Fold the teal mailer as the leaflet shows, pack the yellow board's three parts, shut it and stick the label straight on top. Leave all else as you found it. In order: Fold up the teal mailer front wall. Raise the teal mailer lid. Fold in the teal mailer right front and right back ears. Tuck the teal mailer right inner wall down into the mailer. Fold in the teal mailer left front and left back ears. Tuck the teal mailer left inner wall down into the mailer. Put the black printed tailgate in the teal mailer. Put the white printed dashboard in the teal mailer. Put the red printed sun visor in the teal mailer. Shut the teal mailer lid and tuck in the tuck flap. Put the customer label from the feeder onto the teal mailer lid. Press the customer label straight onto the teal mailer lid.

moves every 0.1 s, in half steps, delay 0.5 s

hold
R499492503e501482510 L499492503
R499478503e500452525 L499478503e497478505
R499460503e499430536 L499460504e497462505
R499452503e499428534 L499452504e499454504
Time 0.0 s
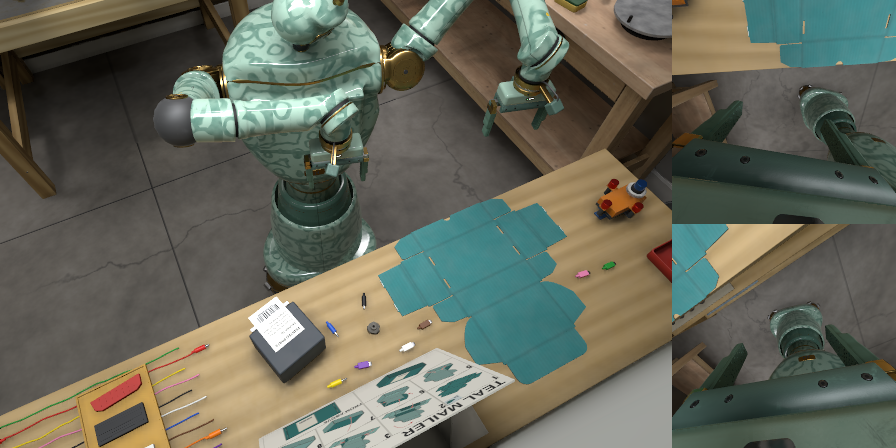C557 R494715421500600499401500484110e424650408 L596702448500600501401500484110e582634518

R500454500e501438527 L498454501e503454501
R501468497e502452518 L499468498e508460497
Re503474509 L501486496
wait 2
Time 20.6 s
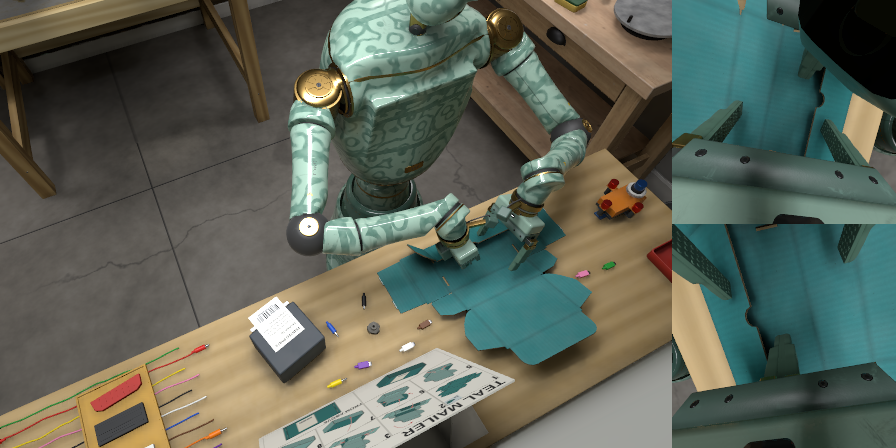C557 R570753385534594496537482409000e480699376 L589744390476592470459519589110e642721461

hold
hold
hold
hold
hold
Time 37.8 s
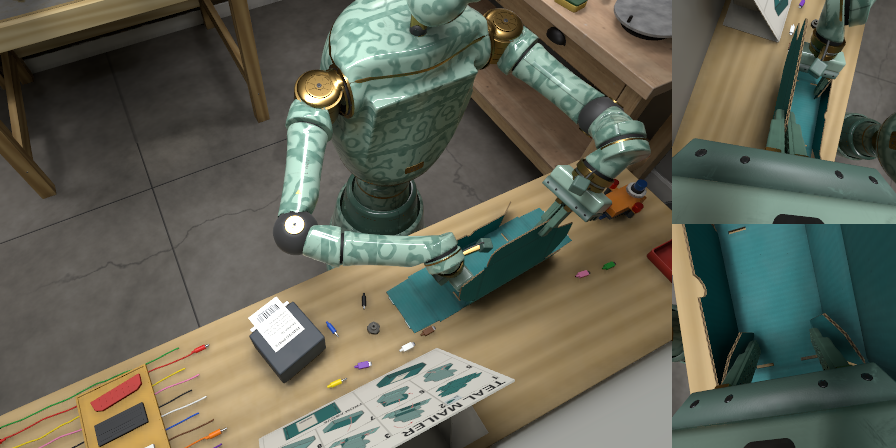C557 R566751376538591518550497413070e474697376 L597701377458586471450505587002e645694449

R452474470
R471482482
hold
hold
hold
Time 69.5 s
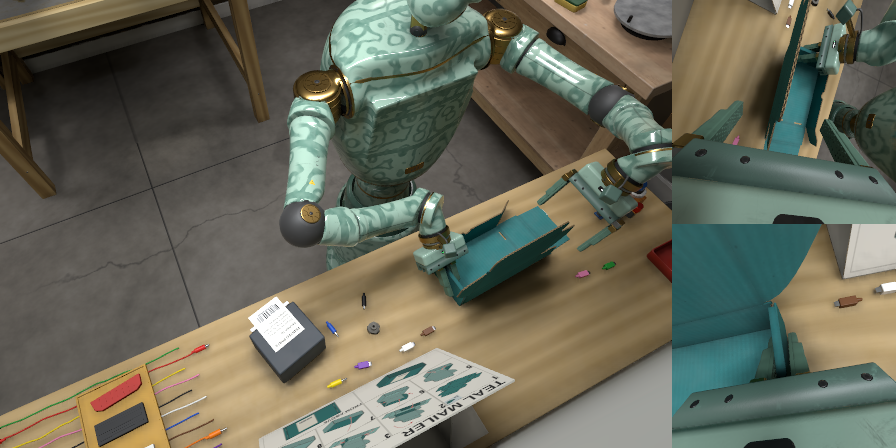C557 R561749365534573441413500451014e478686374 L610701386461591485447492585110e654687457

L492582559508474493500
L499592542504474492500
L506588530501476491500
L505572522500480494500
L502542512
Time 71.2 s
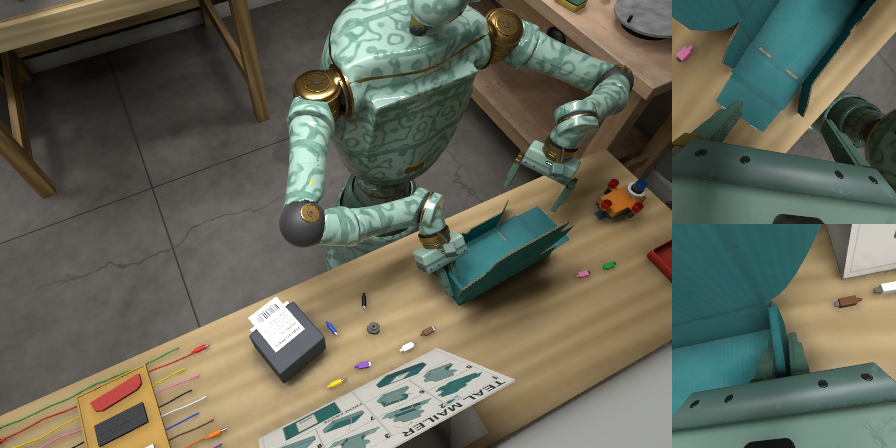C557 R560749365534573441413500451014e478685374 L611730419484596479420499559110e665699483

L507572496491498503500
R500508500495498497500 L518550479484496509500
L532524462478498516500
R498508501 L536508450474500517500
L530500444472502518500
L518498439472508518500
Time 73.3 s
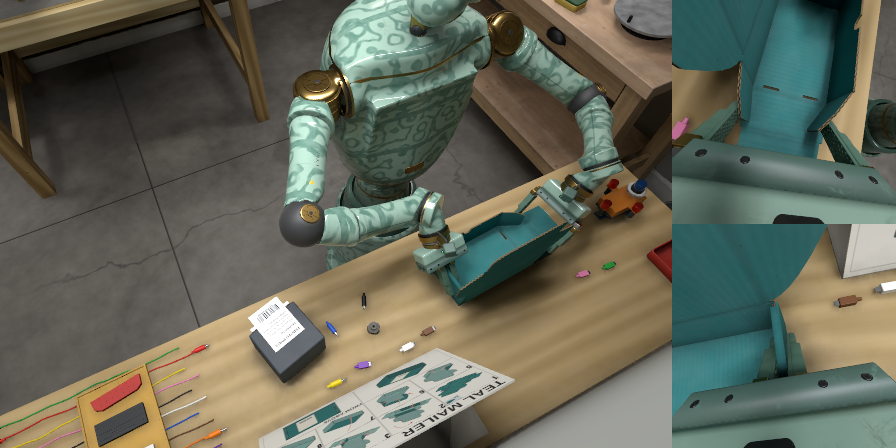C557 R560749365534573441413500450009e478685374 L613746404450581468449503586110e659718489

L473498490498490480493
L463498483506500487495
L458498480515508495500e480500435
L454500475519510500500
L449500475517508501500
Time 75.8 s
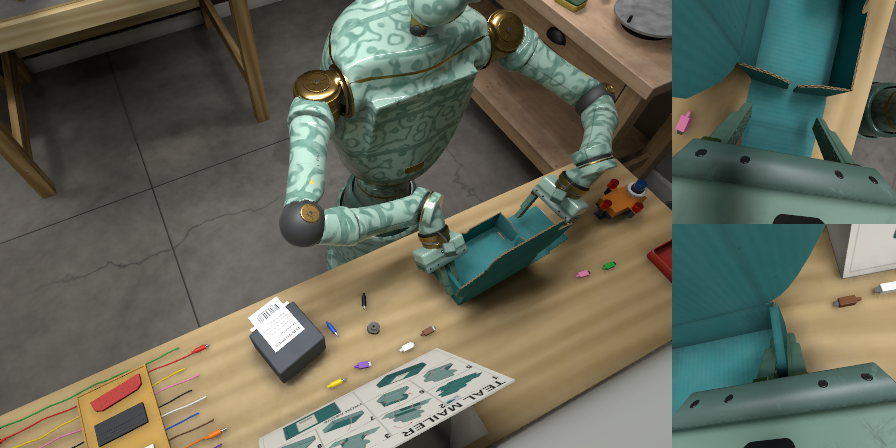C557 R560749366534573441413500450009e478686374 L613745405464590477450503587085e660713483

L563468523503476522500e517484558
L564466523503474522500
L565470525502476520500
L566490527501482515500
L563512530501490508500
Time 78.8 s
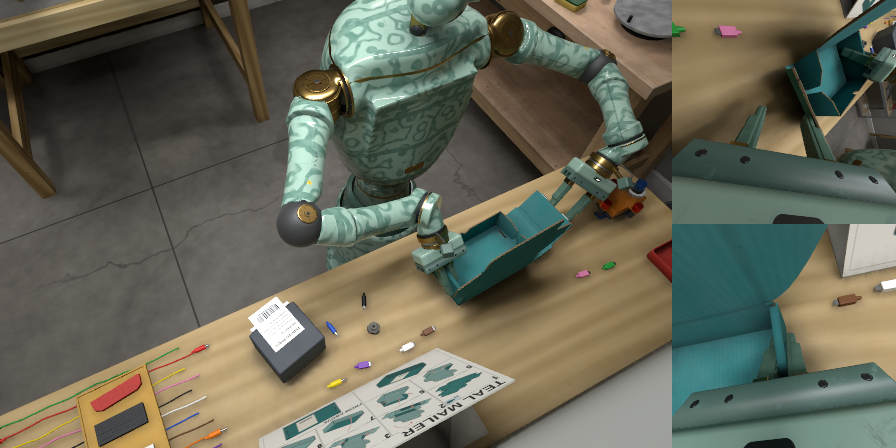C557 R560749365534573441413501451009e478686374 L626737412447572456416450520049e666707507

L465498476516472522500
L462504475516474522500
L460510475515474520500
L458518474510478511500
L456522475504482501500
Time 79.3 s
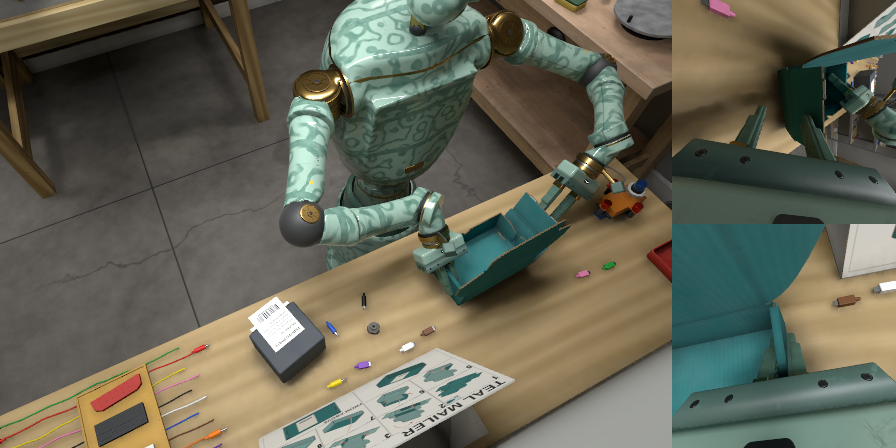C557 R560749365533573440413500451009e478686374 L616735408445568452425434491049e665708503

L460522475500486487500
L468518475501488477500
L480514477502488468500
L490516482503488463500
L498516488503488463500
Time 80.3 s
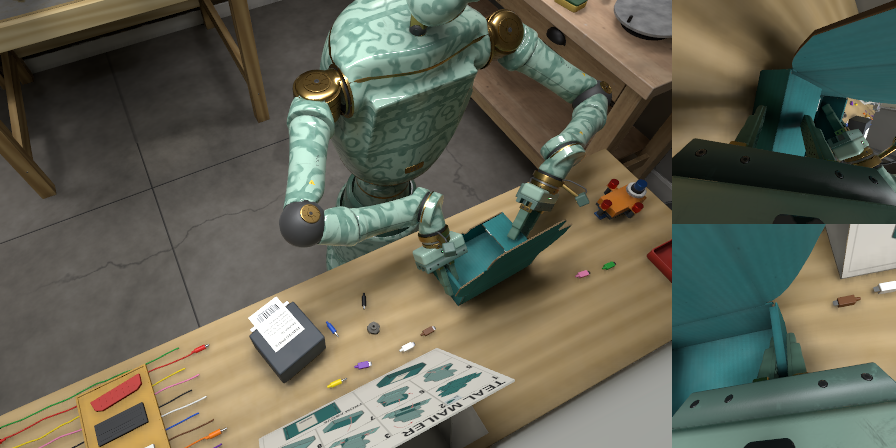C557 R560749365533573440413500451009e478686374 L601741396470576442429442460050e659714483

L503516491502494461500
L506518492504496461500
L509516497507498464500
L513516502512500466500
L518514504513500470500
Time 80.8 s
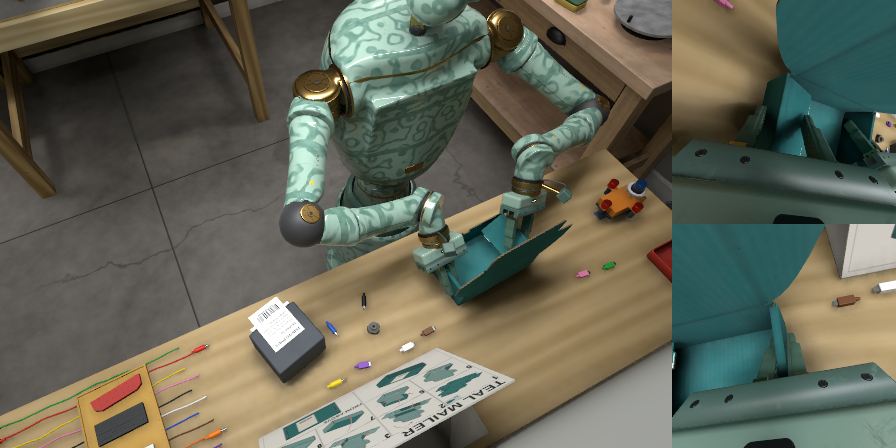C557 R560749365533573440413500451009e478686374 L601744394502580440418467454050e653716471

L521510506513500475500
L516506503
L506502500504500494500
hold
hold
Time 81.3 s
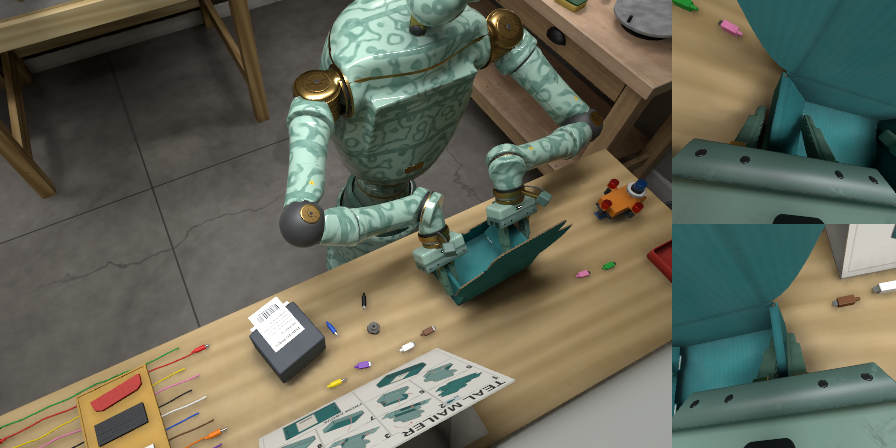C557 R560749365533573440413500451009e478686374 L603748393529578444413497451050e647716462

L503502501503498501460
L505504503503498503460
L504504501503500501460
L511504503501500497473
L506506500
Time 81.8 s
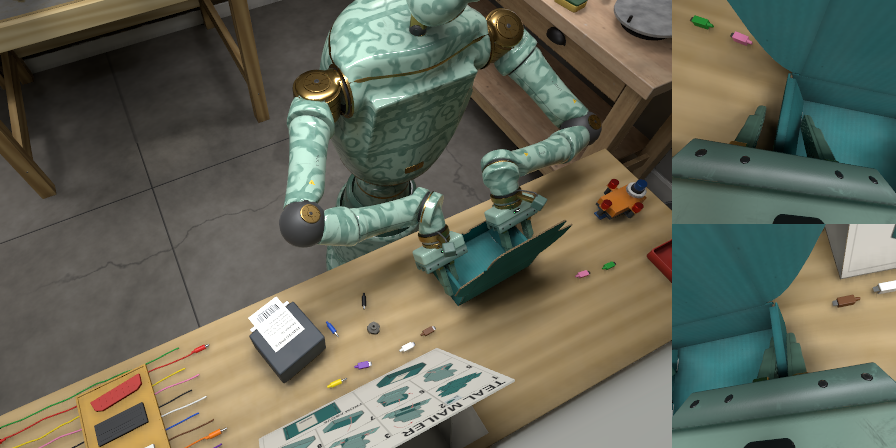C557 R560749365533573440413500451009e478686374 L606748393536577448413507451050e646716461

L502506499503498497500
hold
hold
hold
hold
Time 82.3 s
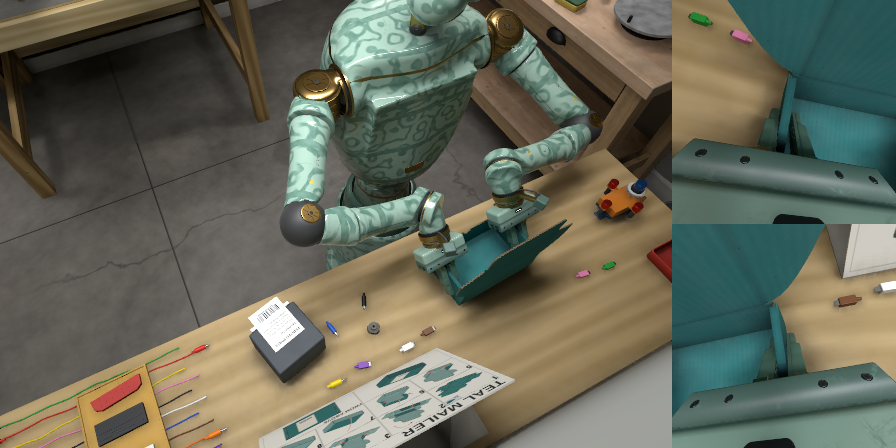C557 R560749365533573440413500451009e478686374 L606748394533578448413505452010e648715462

L501514497500498494505
L501522497495498491500
L502530499492498490500
L500534500494500494505
L500532500
hold
L500528500
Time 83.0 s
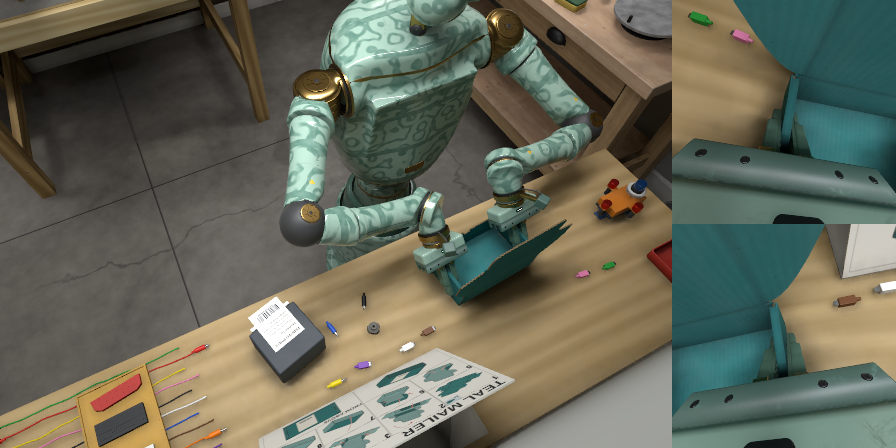C557 R560749365533573440413500451009e478686374 L606749394535577446413504451011e647716463

L500528500498500494505
hold
hold
hold
hold
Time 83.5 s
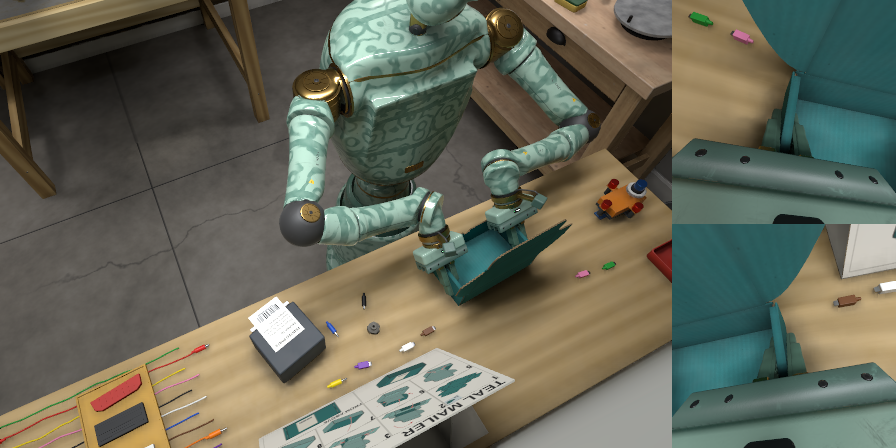C557 R560749365533573440413500451009e478686374 L606750394535575444413504451010e647717463

R494492506500500500540 L500508500493500498540
R485476513505500503540e491474499 L500490500490500501540
R484460520515500508540 L499472504497500503540
R485454524526500515515 L494458513507500508518
R487454525532498519500 L489454518519500513500
R482452523533500518500 L489456523528500516500
R466442520533504516500 L488448527533500518500
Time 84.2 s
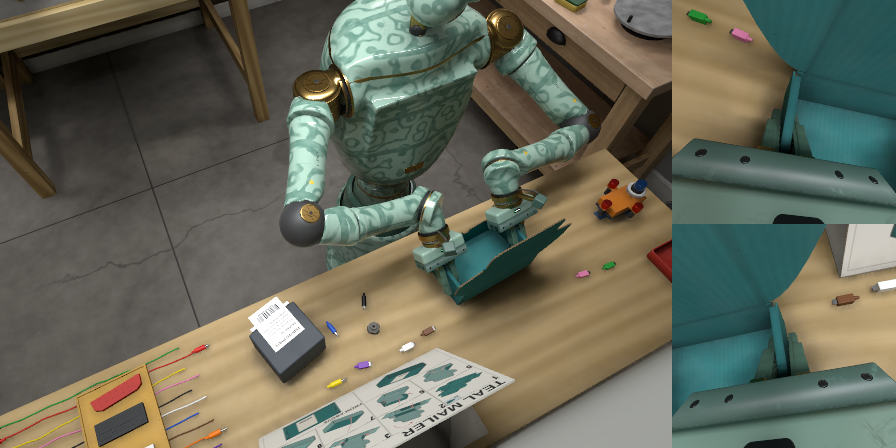C557 R559748367532575442413499451045e478684374 L606750394533575443413502451042e648717464

R449436513532510513500 L492442532532502519500
R429446501525522506500 L505444534527512516500
R411462487518532498500 L522456535519524513500
R404472483513536496500 L533470531511532509500e531502549
R401474480513536496500 L539480527504536507500
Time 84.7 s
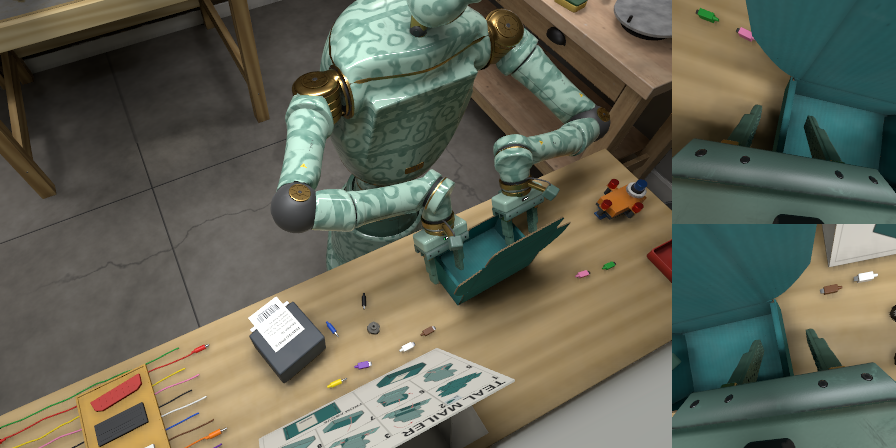C557 R554735372520591463412500452060e474670375 L604738398524588458413500451060e650708460

R401476480511538496500 L540486525502538506500
R399480481509538497500 L540488525501538504500
R396484480508538499500 L539486523501538504500
R396488480508540499500 L540486525501538504500
R394494480507540502500 L540486525502538506500e513510546
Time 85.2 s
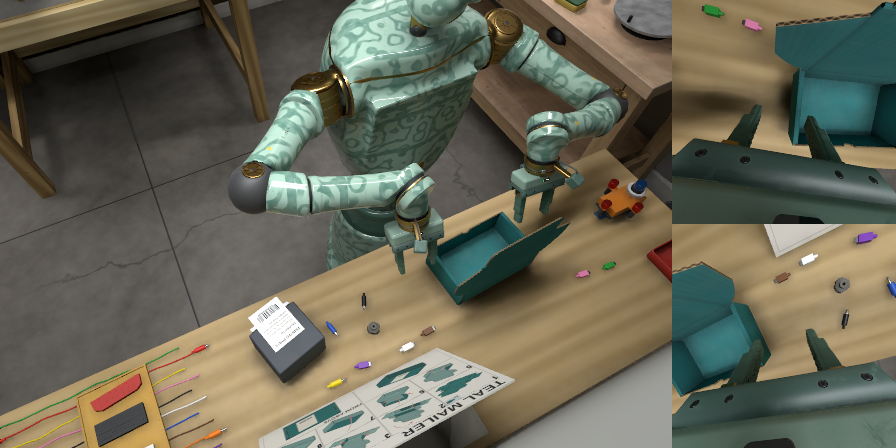C557 R529724369514596475403508479060e453664382 L611728407506595469403497474060e658702468

R392498479505540503500 L538486525502536506500e512506542
R391500477505540503500 L538486525501538504500e511504539
R391500477503540503500 L540486527501538504500
R392502479503540503500 L540486527502538506500
R392502479503540503500 L540486527502538506500
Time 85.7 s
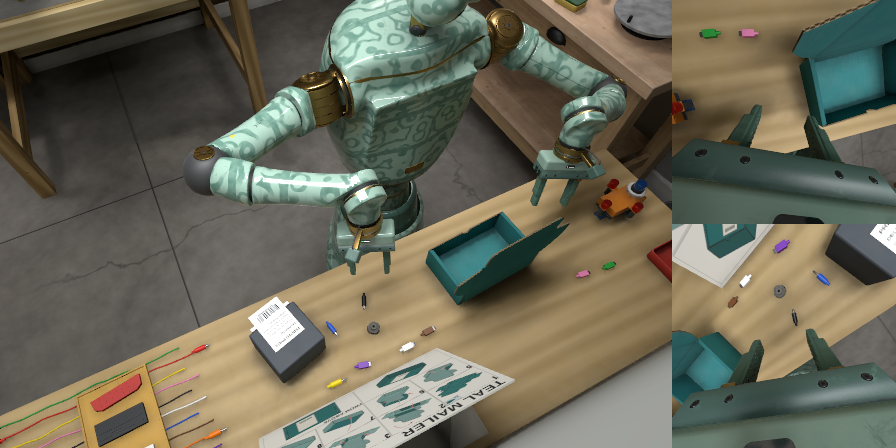C557 R505721365508597478401511510060e431669395 L620724413492595470400493505060e663705481

R390502480503540503500 L539486527501538504500
R390502480504540505500 L539486527501538504500
R390502480504538505500 L540486527501538504500
R390502480503540503500 L540486527501536504500
R390502480501540504500 L535488524501532504500
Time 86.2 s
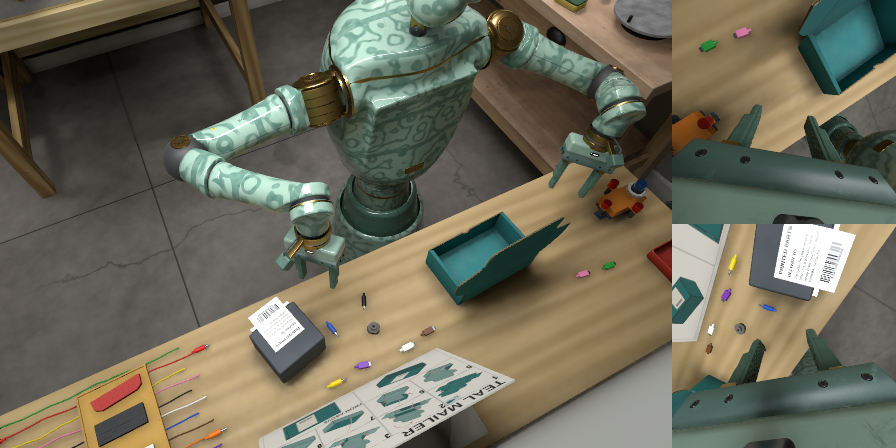C557 R478722360500598480411509544060e418677410 L631721419478595477408488538060e666704491

R390502480502540506500e493518523 L528490520501526504500
R393502481504540505500e495516516 L516494511503516501500e504484507
R393500481503540503500
R391502481503540503500
R393502481501538504500
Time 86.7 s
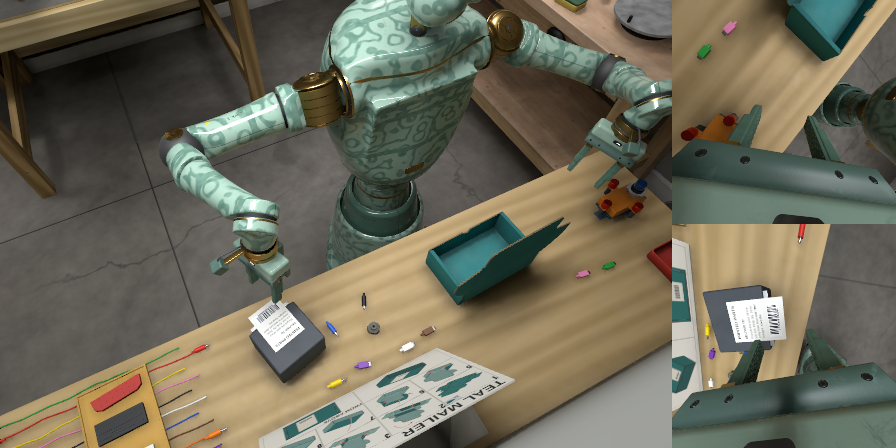C557 R450722355492599485431505572060e412683420 L641717426469594487426484565060e668700496

R405500481501534504500
R422500486501528504500
R453498492501518504500
R480498498
hold
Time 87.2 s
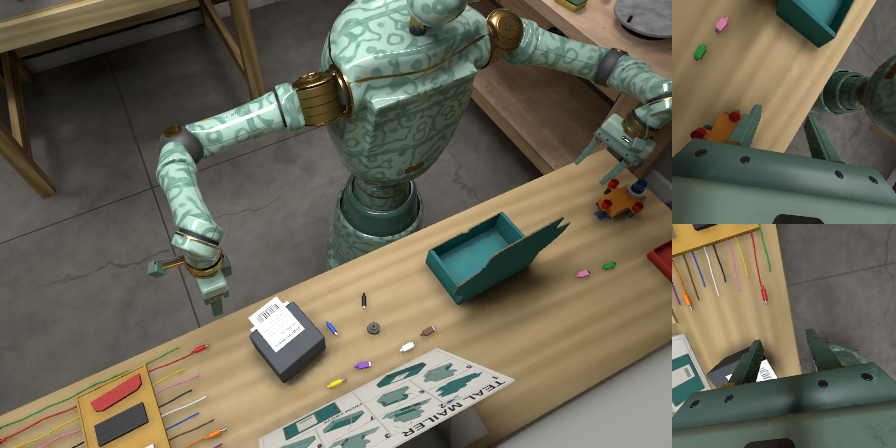C557 R422723351486599492459501591060e411685423 L643717427467594491431483570060e668698497

hold
R500500500
hold
L501500502
hold
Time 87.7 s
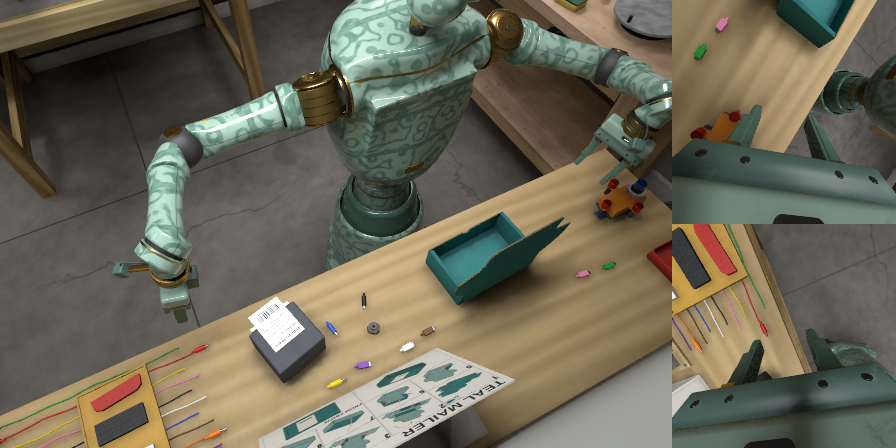C557 R412723349483598495472500596060e412684422 L643717427467594491431483570060e668698497

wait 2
B500498502
B499491506
B498481513
B497471520
B497463526
B496457530
B496453533
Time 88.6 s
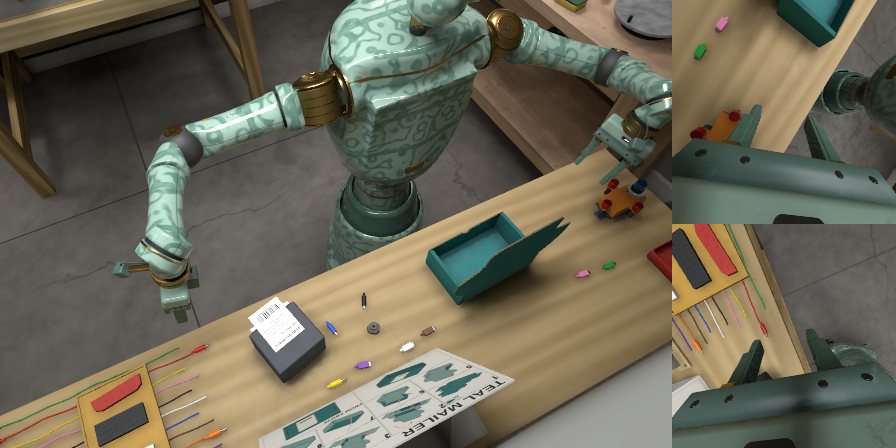C557 R412723348483598495471500596060e411684420 L643717428467594490430483569060e667698497

B496451535
B496451534
B496455532
L501500502 B497460528
B498468523
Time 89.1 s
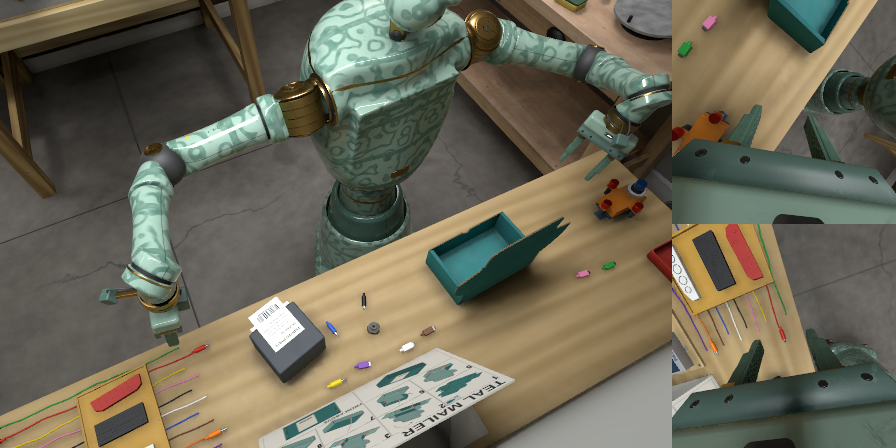C557 R408723330484598494462500593060e400684402 L630717431468594487424483563060e648698503

B498476517
B498487510
hold
hold
hold
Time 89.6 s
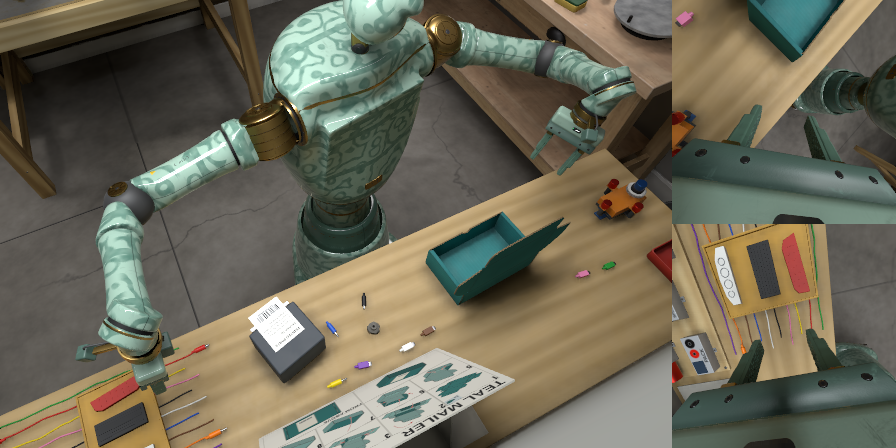C557 R406723311484598492453500588060e391684380 L617717434470594484418483554060e626698507

hold
hold
hold
hold
hold
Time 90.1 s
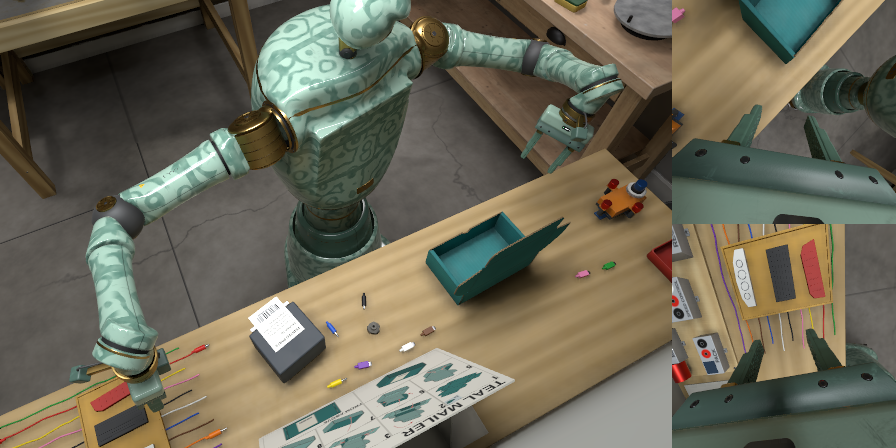C557 R406723306484598492451500587060e390684377 L614717435470594483417483552060e623698508

hold
R479518492500500500495
R456536483500502500500
R437552475
R429558471500502500500
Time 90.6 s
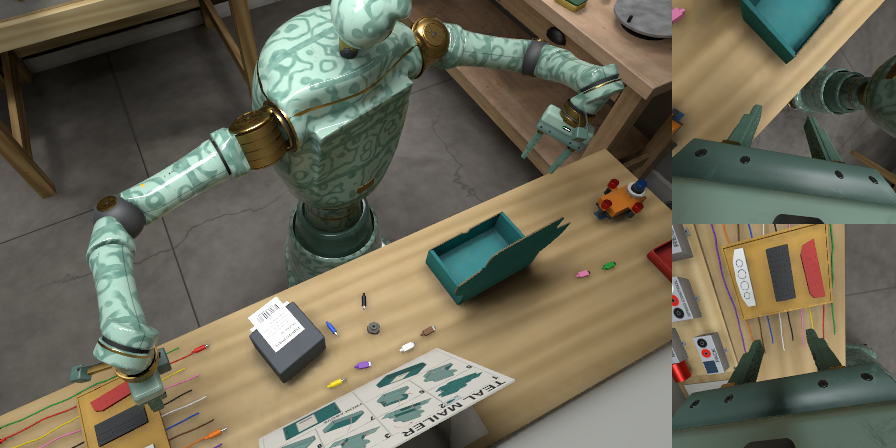C557 R406723306485598492451500587060e390684377 L614717435470594484417483552060e623698508

R427560471498502501500
R430560473498502501500
R441560475497502499500
R453560480498502501500
R473556488
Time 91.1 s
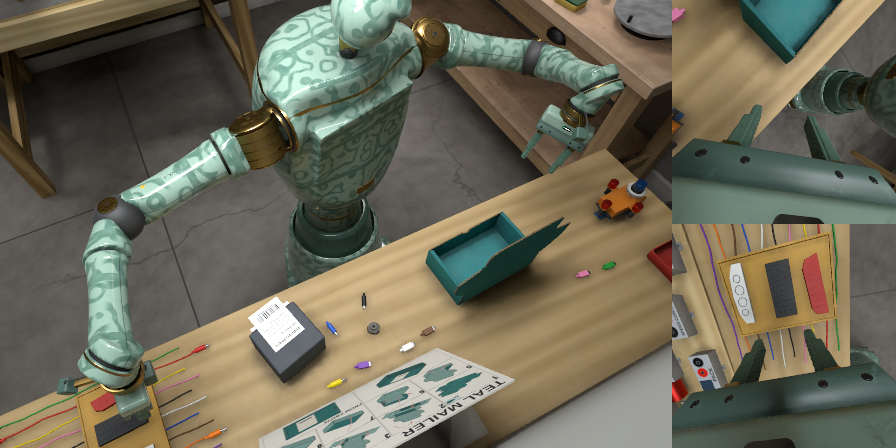C557 R395733302485599493452499588055e390684376 L614717435470594483417483552060e623698508

R490548495
R498528501
hold
hold
hold
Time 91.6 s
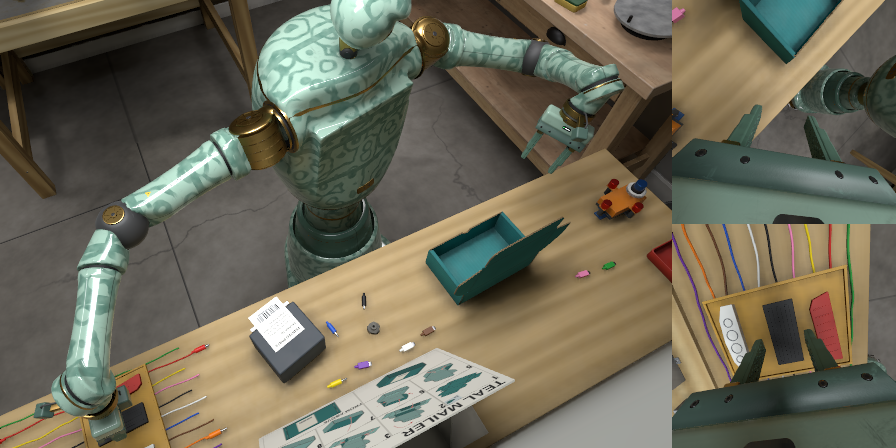C557 R381748296484599493454499589055e394682372 L614717435470594484417483552060e623698508

R500502500500500500479
R502504499
hold
hold
hold
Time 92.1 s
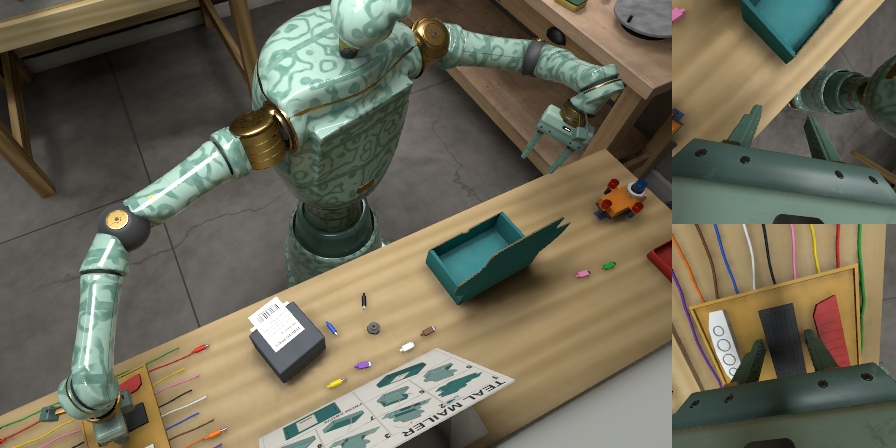C557 R381752296484598492454500589055e394683371 L614717435470594484417483552060e623698508

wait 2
R506470504
R513438508
R525414517
R535408524
R548412530500498500500
R560422535502494499500
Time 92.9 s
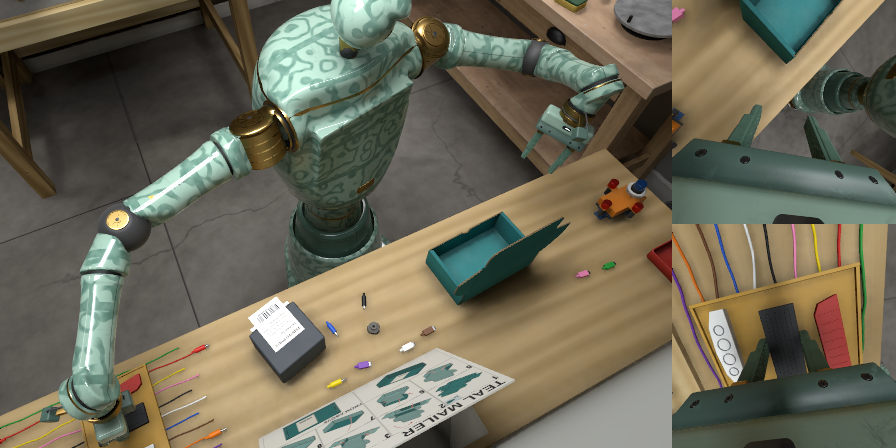C557 R381752296484598492454499589043e394683372 L614717435470594484417483552060e623698508

R577440542502486499500e490508516
R590460548502480499500e492510513
R597480552502476499500
R600492555502472499500
R605498556504472499500
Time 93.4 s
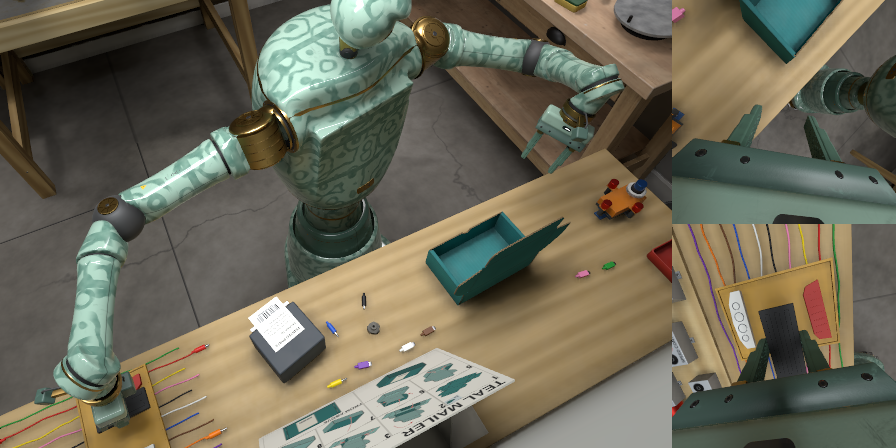C557 R391731301484598491453501588043e389683378 L614717435470594484417483552060e623698508

R605498556504472499500
R604498554502472499500e509496489
R604498554502470499500e513498481
R604498554502470499500
R605500556502472499500
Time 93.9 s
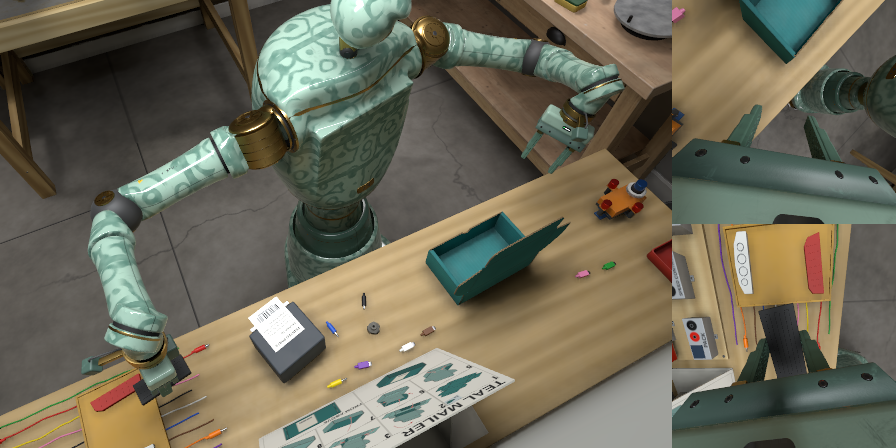C557 R414723313486598488436500577043e387684381 L614717435470594484417483552060e623698508

R603500556502472499500
R604500554501472497500
R604500554501472497500
R604502554502472499500
R604502554502472499500
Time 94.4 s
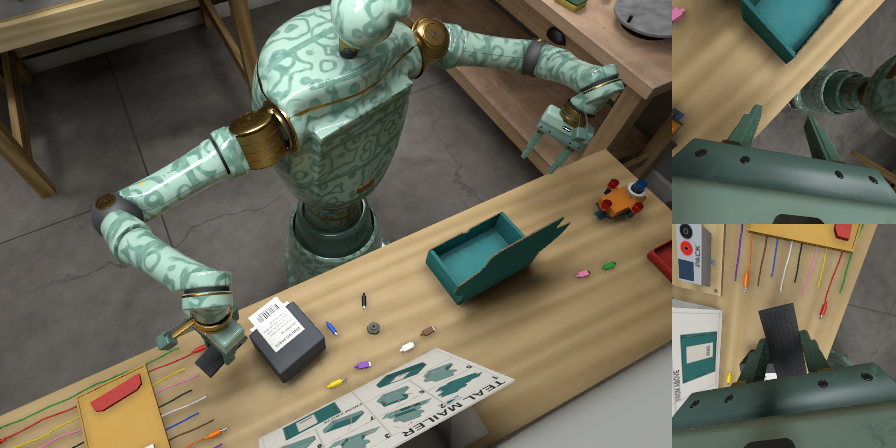C557 R441723326489598485419500559043e391682375 L614717435470594484417483552060e623698508

R606502553502472499500e577468441
R606502553502472499500e589466443
R606502553502472499500e594466448
R606504551501472497500
R606502551501472497500
